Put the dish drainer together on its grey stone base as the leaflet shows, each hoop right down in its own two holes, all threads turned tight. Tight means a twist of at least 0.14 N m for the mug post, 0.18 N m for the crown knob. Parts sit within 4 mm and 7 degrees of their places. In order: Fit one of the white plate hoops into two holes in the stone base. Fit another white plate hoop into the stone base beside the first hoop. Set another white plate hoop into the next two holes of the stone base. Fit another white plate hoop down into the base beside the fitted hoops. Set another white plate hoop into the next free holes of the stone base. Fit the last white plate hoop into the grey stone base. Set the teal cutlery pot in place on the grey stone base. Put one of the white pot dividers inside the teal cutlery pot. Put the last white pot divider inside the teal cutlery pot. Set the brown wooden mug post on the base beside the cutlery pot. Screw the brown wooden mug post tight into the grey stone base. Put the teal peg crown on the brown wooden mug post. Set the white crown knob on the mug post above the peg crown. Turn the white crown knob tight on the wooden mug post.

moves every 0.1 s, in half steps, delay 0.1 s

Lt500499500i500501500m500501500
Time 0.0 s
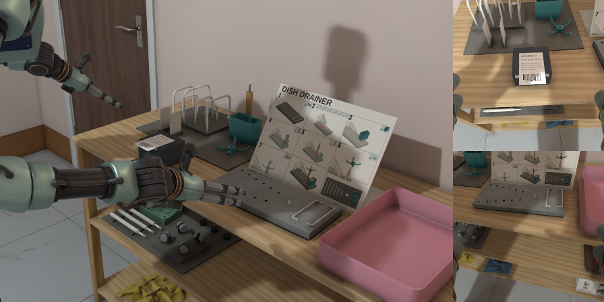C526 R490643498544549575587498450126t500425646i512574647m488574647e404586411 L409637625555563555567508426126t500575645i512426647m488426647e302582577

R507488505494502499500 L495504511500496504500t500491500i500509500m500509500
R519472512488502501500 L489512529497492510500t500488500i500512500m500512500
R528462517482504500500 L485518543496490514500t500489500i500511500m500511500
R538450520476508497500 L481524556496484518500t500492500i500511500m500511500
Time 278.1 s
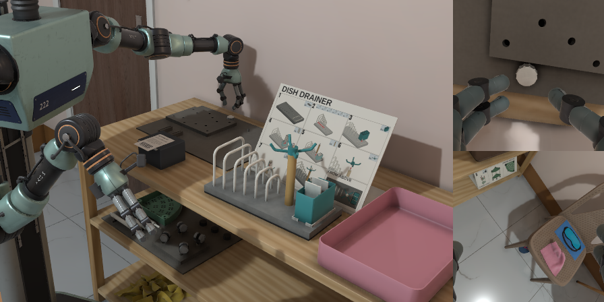C526 R459654479558576470513455412126t500425646i512574647m488574647e371668501 L505688746500600500422500562038t500528645i512473647m488473647e439618703

hold
hold
L500496498
hold
hold
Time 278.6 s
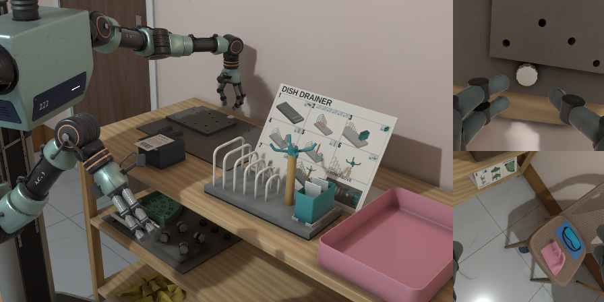C526 R459654479558576470513455412126t500425646i512574647m488574647e371668501 L505688746500600500422500562038t500528645i512473647m488473647e439618702

hold
L496516498500488500500
L496534498500478500500
L496544498500480500500
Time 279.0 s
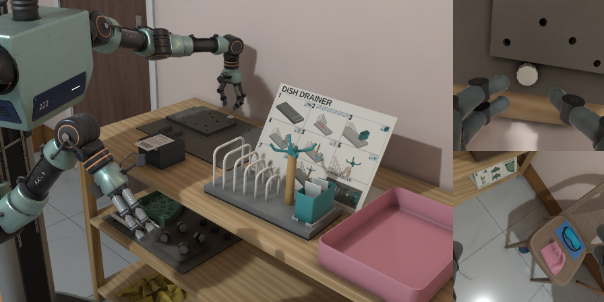C526 R459654479558576470513455412126t500425646i512574647m488574647e371668501 L505689746500600500420500560038t500528645i512473647m488473647e440618702

L496542500500484500500
L496538500
L496532498502496500500
L498518498
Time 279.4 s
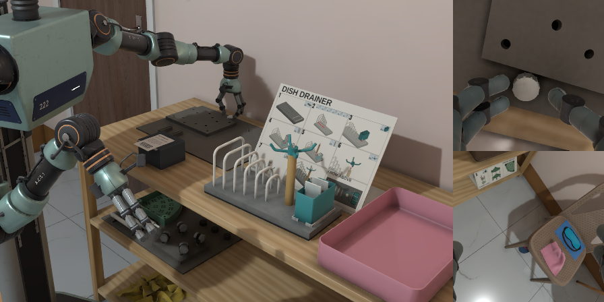C526 R459654479558576470513455412126t500425646i512574647m488574647e371668501 L505699746500600499413500550038t500528645i512473647m488473647e445621696

hold
hold
Lt500497500i500505500m500504500
Lt500496500m500505500
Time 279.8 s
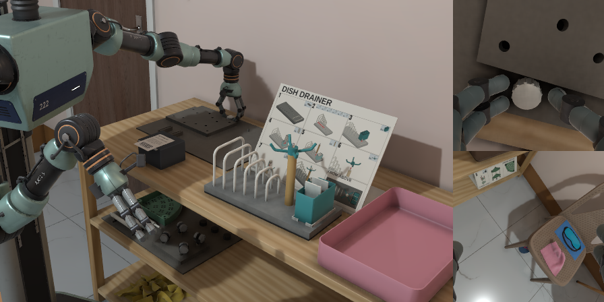C526 R459654479558576470513455412126t500425646i512574647m488574647e371668501 L505701746500600500413500549038t500528645i512473647m488473647e449620694

Li500505500m500505500
L496496498t500496500i500505500m500505500
Lt500496500i500505500m500505500
Lt500496501i500505500m500505500
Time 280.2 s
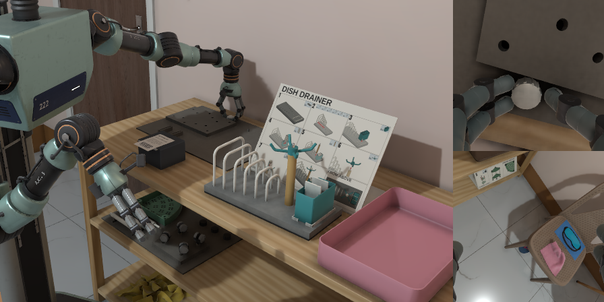C526 R459654479558576470513455412126t500425646i512574647m488574647e371668501 L505701746500600500413500549028t500524645i512479647m488479647e448621694

Lt500496501i500506500m500505500
Lt500498499i500502499m500502499
Lt500493497i500505498m500505498
Lt500488495i500509496m500508497
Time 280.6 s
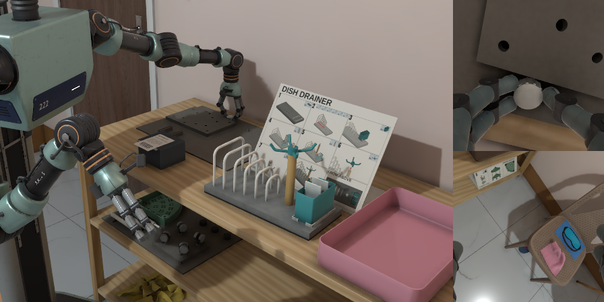C526 R459654479558576470513455412126t500425646i512574647m488574647e371668501 L505701746500600500413500549023t500522646i512482647m488482647e448621695

Lt500487495i500510496m500509497
Lm500510497
Li500510497
hold
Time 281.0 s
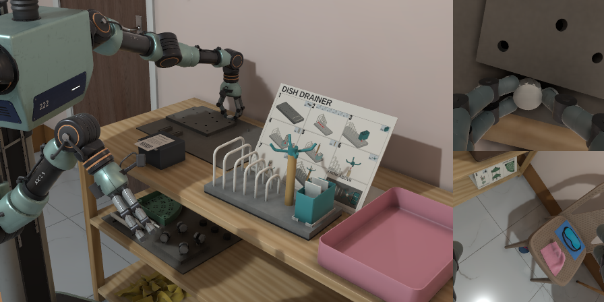C526 R459654479558576470513455412126t500425646i512574647m488574647e371668501 L505701746500600500413500549021t500520645i512483646m488482646e448621695

hold
L496472500
L496448496500498498500
L509434475496496496500
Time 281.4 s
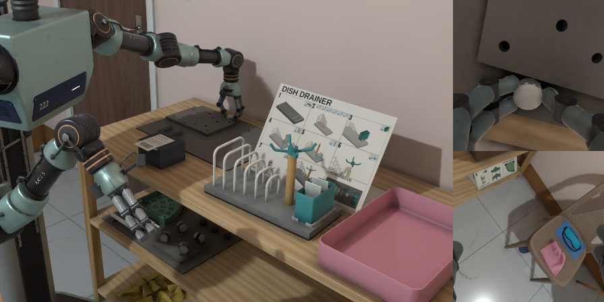C526 R459654479558576470513455412126t500425646i512574647m488574647e371668501 L505699746500600500413500549021t500521645i512483646m488483646e446621696

L526434447491494495500
L535436423487492494500
L533442409484492496500
L523448402486496500500
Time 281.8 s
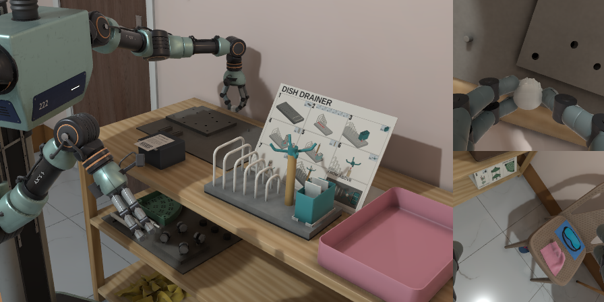C526 R459654479558576470513455412126t500425646i512574647m488574647e371668501 L510687737503600495411505546021t500521645i512483646m488483646e438619703

L516452399486500502500
L508456396485504504500
L502458394485506504500
L496462393487510505500
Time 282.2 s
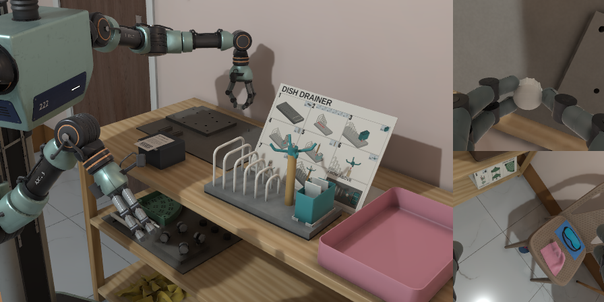C526 R459654479558576470513455412126t500425646i512574647m488574647e371668501 L514677715501599486411507544021t500521645i512483647m488483646e436616705

L492462392487512505500
L490462392490514503500
L492460392492518501500
L500460393492520497500
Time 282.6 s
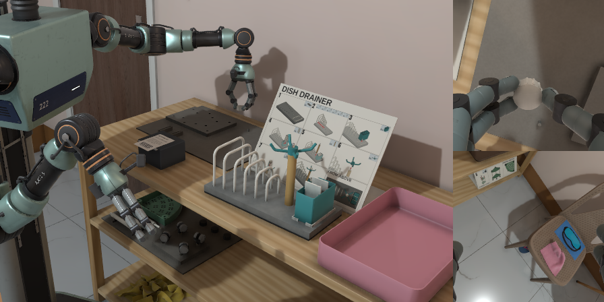C526 R459654479558576470513455412126t500425646i512574647m488574647e371668502 L513669692497598478414508551021t500521645i512483647m488483646e435616705

L508460396493520491500
L518458395493516487500
L528458397494514483500
L536462399496506481500
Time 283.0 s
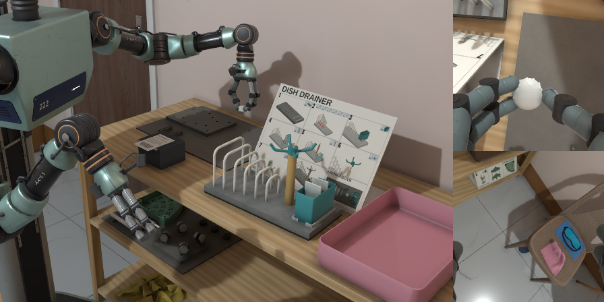C526 R459654479558576470513455412126t500425646i512574647m488574647e371668502 L515661670498597474423515562021t500521645i512483647m488483646e440623699

L540468400496500481500
L538474400494492483500
L536478393494486485500
L538482396496482485500
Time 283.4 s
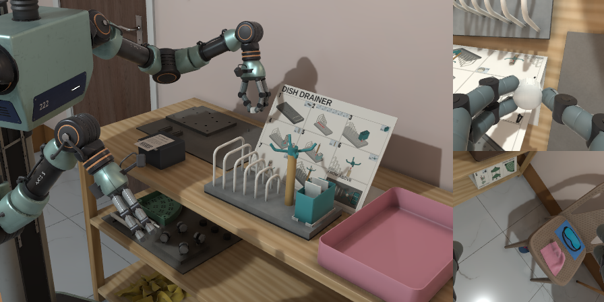C526 R459654479558576470513455412126t500425646i512574647m488574647e371668502 L524654648511595471426527562021t500521645i512483647m488483646e449634685

L544484400495482487500
L553480403497484488500
L563476409503488490500
L564472413507494495500
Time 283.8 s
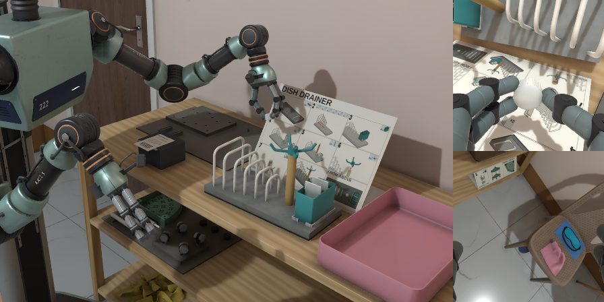C526 R459654479558576470513455412126t500425646i512574647m488574647e371668502 L534651626523593470422536551021t500521645i512483647m488483646e458641663

L565470411510500499500
L553468407515504506500
L539466402519504510500
L517470403522502517500
